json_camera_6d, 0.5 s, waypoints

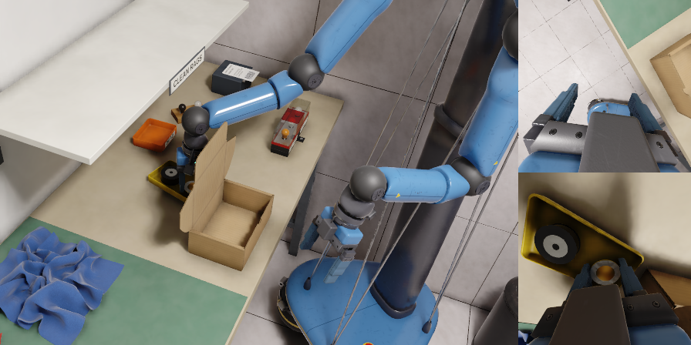R -184 39 1575, -11 76 64, 99 1 15, 51. L 133 198 1259, -41 79 46, -44 -61 65, 94. Base. Camera 1085, 11 -76 -64
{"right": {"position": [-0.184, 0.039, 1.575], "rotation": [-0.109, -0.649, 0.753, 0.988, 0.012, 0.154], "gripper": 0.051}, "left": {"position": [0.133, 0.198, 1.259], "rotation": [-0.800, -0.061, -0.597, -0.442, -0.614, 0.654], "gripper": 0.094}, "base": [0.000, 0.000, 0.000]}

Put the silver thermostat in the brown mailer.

{"right": {"position": [-0.188, -0.002, 1.556], "rotation": [-0.071, -0.399, 0.914, 0.953, 0.244, 0.180], "gripper": 0.041}, "left": {"position": [0.133, 0.198, 1.259], "rotation": [-0.799, -0.061, -0.598, -0.442, -0.614, 0.654], "gripper": 0.094}, "base": [0.000, 0.000, 0.001]}
